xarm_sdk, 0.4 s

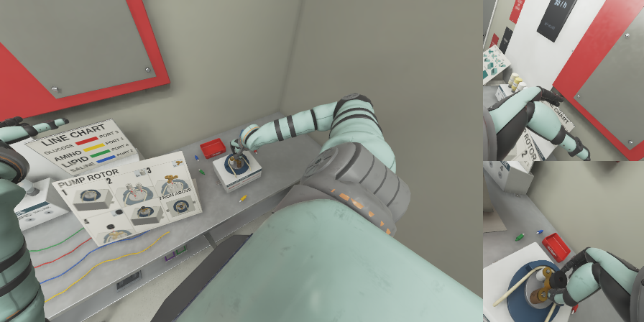R 400 -379 157, -1 1 -100, 99 -17 -1, 21, tips 13 16 104, 13 62 105, 6 37 62. L 506 45 523, 62 -75 -22, -76 -65 8, 81, tips 13 10 103, 18 -89 104, 3 -89 105. Base. Head -45 52. Camera 44 -56 724, 44 -44 -79, -71 -71 0
right.set_servo_cartesian([400.2, -378.7, 157.3, -179.4, -0.5, 80.1])
right.set_gripper_position(222)
right.move_thumb(13.0, 15.8, 104.1)
right.move_index(12.6, 62.2, 105.4)
right.move_middle(5.6, 36.7, 62.4)
left.set_servo_cartesian([505.6, 45.0, 522.5, 160.6, -76.8, -30.3])
left.set_gripper_position(850)
left.move_thumb(12.7, 10.3, 103.3)
left.move_index(17.8, -89.0, 104.3)
left.move_middle(3.4, -89.5, 105.3)
base.move(0.0, 0.0, 0.0)
head.move(-44.9, 51.7)

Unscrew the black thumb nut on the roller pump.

right.set_servo_cartesian([401.7, -378.4, 158.3, -180.0, -0.3, 36.2])
right.set_gripper_position(223)
right.move_thumb(13.1, 15.5, 104.1)
right.move_index(12.5, 62.1, 105.4)
right.move_middle(5.5, 36.7, 62.5)
left.set_servo_cartesian([507.7, 46.0, 522.0, 160.1, -76.8, -29.9])
head.move(-44.8, 51.6)
